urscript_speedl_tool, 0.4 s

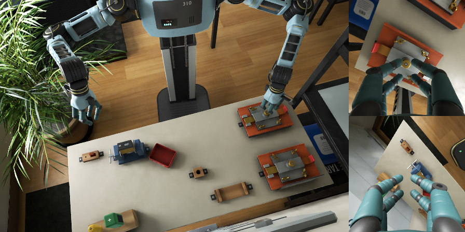R -385 808 395, -9 94 -32, 49 32 81, 14, tips 19 -15 131, 19 15 131, -19 15 131, -19 -15 131. L 377 1012 520, 7 99 -14, -75 -5 -66, 16, tips 19 16 131, 19 -16 131, -19 -16 131, -19 16 131. Base. Camera 1138, -6 90 44, 100 7 0

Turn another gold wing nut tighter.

speedl(in_tool([0.000, 0.000, 0.000, 0.00, 0.00, 0.00]), a=5) # right
rq_move(223) # right
set_thumb([0.000, 0.000, 0.000]) # right
set_index([0.000, 0.000, 0.000]) # right
set_middle([0.000, 0.000, 0.000]) # right
set_ring([0.000, 0.000, 0.000]) # right
speedl(in_tool([-0.016, -0.092, 0.007, 0.17, -0.15, -1.64]), a=5) # left
rq_move(220) # left
set_thumb([0.000, 0.000, 0.000]) # left
set_index([0.000, 0.000, 0.000]) # left
set_middle([0.000, 0.000, 0.000]) # left
set_ring([0.000, 0.000, 0.000]) # left
set_base([0.000, 0.000, 0.000])
